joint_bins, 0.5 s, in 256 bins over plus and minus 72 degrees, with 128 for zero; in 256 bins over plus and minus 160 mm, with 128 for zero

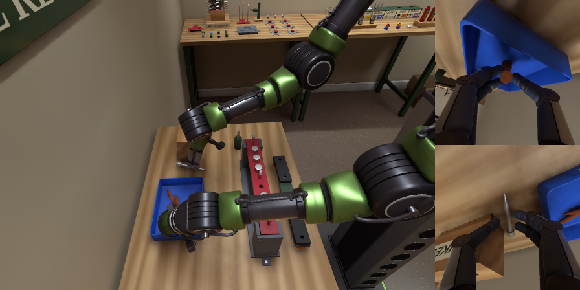R joints -19 26 53 -37 -97 -47, 601 -125 58, 18 -5 -98, 31 95 0, 23, tips 0 -21 145, 12 19 147, -12 19 146. L joints -3 16 61 19 -34 -149, 646 89 56, 14 -61 -78, 91 39 -14, 12, tips 0 14 144, 12 -15 146, -12 -14 144. Torso joints 809. Base. Camera 513 455 684, 2 -72 -69, -100 1 -3

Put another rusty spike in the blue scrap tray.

128 134 107 128 140 137 47 128 128 128 128 128 128 128 128 128 130 125 138 127 121 129 54 128 142 131 128 113 132 128 117 130 128 128 128 128
